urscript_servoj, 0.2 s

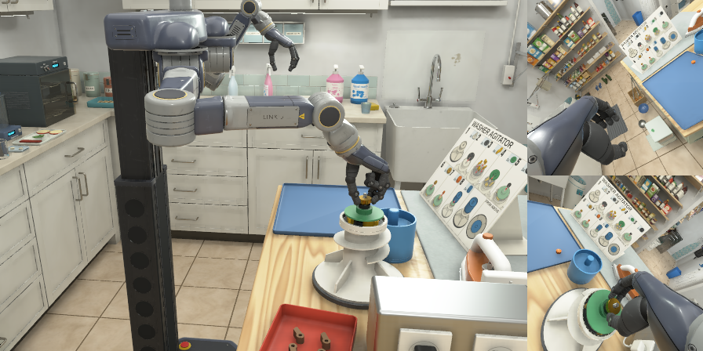R joints 75 83 -92 92 89 -52 -10, 515 -335 219, 0 0 -100, 91 42 0, 22, tips 12 29 123, 25 65 125, 7 67 125, -10 41 57, -22 41 52. L joints 104 73 -35 116 94 -110 5, 281 422 406, 0 0 -100, -100 0 0, 40, tips 15 -19 124, 21 -74 125, 4 -75 125, -12 -75 122, -27 -77 109. Torso joints 746. Base. Camera 398 -1359 635, -10 94 -34, 99 10 0
servoj([1.3135, 1.4532, -1.6015, 1.6058, 1.5536, -0.9066, -0.1703]) # right
rq_move(198) # right
set_thumb([0.012, 0.029, 0.123]) # right
set_index([0.025, 0.065, 0.125]) # right
set_middle([0.007, 0.067, 0.125]) # right
set_ring([-0.010, 0.041, 0.057]) # right
set_little([-0.022, 0.041, 0.052]) # right
servoj([1.8073, 1.2786, -0.6030, 2.0321, 1.6362, -1.9142, 0.0926]) # left
rq_move(149) # left
set_thumb([0.015, -0.019, 0.124]) # left
set_index([0.021, -0.074, 0.125]) # left
set_middle([0.004, -0.075, 0.125]) # left
set_ring([-0.012, -0.075, 0.122]) # left
set_little([-0.027, -0.077, 0.109]) # left
set_torso([0.746])
set_base([0.000, 0.000, 0.0000])

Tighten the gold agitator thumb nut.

servoj([1.3109, 1.4672, -1.6265, 1.7164, 1.2451, -0.9186, 0.3627]) # right
rq_move(237) # right
set_thumb([0.019, 0.052, 0.116]) # right
set_index([0.022, 0.054, 0.121]) # right
set_middle([0.006, 0.055, 0.120]) # right
set_little([-0.021, 0.041, 0.051]) # right
servoj([1.8046, 1.2830, -0.6019, 2.0311, 1.6378, -1.9143, 0.0966]) # left
rq_move(148) # left
set_index([0.021, -0.073, 0.125]) # left
set_little([-0.027, -0.078, 0.109]) # left
set_base([0.000, 0.000, -0.0006])
